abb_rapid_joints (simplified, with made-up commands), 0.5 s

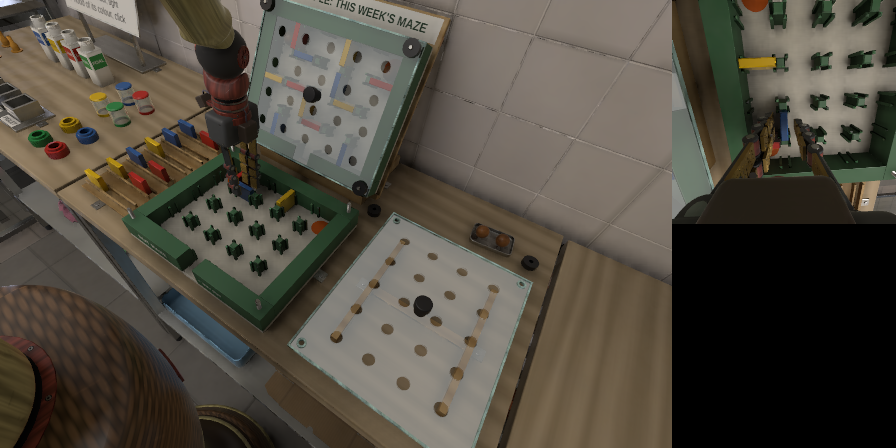R joints -24 25 35 91 1 32 105, 522 225 922, -5 -1 -100, -99 -13 5, 32. Torso joints 332. Base. Camera 220 -294 1453, 51 41 -76, 67 -74 5
MoveAbsJ [-24.2,24.9,34.9,90.8,1.2,31.7,105.5], v10, fine, tool0;
g_MoveTo 31.7;
Set_torso [331.5];
Set_base [0.0,0.0,0.0];

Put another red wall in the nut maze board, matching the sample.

MoveAbsJ [-27.8,21.4,33.4,92.3,1.3,35.2,109.0], v150, fine, tool0;
